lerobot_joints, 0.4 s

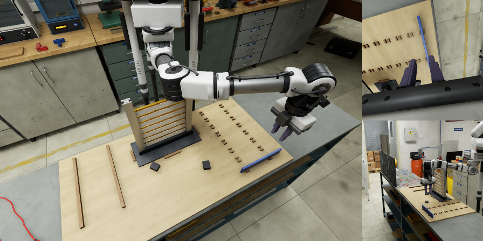R joints -11 100 -84 75 99 -99 -32, 631 454 197, -1 -1 -100, 87 49 -1, 26. Torso joints 671. Base. Camera 1018 149 695, -66 -5 -75, -6 100 -2
{"j1.pos": -11.1, "j2.pos": 100.5, "j3.pos": -83.6, "j4.pos": 74.6, "j5.pos": 99.0, "j6.pos": -99.2, "j7.pos": -32.5, "grip.pos": 24, "t1.pos": 670.7, "forward.pos": 0.0, "left.pos": 0.0, "turn_left.pos": 0.0}

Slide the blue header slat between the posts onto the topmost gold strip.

{"j1.pos": -11.7, "j2.pos": 100.1, "j3.pos": -83.9, "j4.pos": 73.7, "j5.pos": 98.3, "j6.pos": -98.7, "j7.pos": -33.0, "grip.pos": 24, "t1.pos": 670.7, "forward.pos": 0.0, "left.pos": 0.0, "turn_left.pos": 0.0}
